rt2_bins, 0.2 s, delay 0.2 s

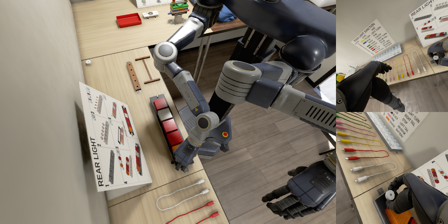R 507 205 50, 0 0 -100, 97 24 0, 26, tips 13 26 124, 24 68 126, 6 67 125, -10 40 64, -21 39 57. L 401 439 298, 0 0 -100, -100 0 0, 96, tips 15 12 123, 21 -106 124, 4 -106 125, -13 -107 122, -28 -104 102. Base. Camera 692 272 792, -33 -36 -87, -79 61 4

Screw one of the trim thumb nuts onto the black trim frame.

0 128 128 128 128 128 128 243 130 146 120 127 118 125 127 119 123 128 128 127 128 128 127 128 128 128 128 128 128 0 128 128 128 128 128 128 128 128 128 128 128 128 128 128 128 128 128 128
